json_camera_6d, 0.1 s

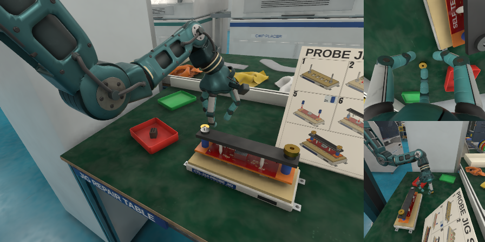R 105 -11 611, 7 85 53, -99 11 -3, 44, tips 0 -30 152, 26 15 152, -26 15 152. Base. Camera 408, -8 -84 -53
{"arm": {"position": [0.105, -0.011, 0.611], "rotation": [0.086, 0.523, -0.848, -0.994, 0.109, -0.034], "gripper": 0.044, "thumb": [0.000, -0.030, 0.152], "index": [0.026, 0.015, 0.152], "middle": [-0.026, 0.015, 0.152]}, "base": [0.000, 0.000, 0.000]}

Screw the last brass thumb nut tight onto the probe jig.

{"arm": {"position": [0.092, -0.013, 0.639], "rotation": [0.249, 0.506, -0.826, -0.965, 0.197, -0.171], "gripper": 0.043, "thumb": [0.000, -0.030, 0.152], "index": [0.026, 0.015, 0.152], "middle": [-0.026, 0.015, 0.152]}, "base": [0.000, 0.000, 0.000]}
